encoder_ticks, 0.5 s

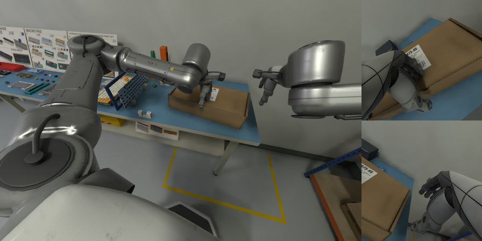R joints 106 58 -97 131 48 -75 107, 622 -72 203, 26 0 -97, 97 3 26, 69, tips 12 8 134, 25 94 135, 7 94 135, -11 94 131. L joints 81 64 -75 131 62 -79 94, 587 139 113, -11 -10 -99, -99 -5 11, 64, tips 12 -11 134, 25 -90 136, 6 -91 136, -12 -91 132. Torso joints 562. Base. Camera 126 36 480, 60 30 -74, 45 -89 0
3259,2703,949,3544,2589,1191,3261,69,12,8,134,25,94,135,7,94,135,-11,94,131,2970,2774,1199,3541,2753,1153,3113,64,12,-11,134,25,-90,136,6,-91,136,-12,-91,132,562,0,0,2048

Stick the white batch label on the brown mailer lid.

3258,2702,948,3544,2587,1191,3262,70,12,8,134,25,94,135,7,94,135,-11,94,131,2995,2888,1224,3553,2763,1185,3030,63,12,-11,134,25,-91,136,7,-91,136,-11,-91,132,563,0,0,2048
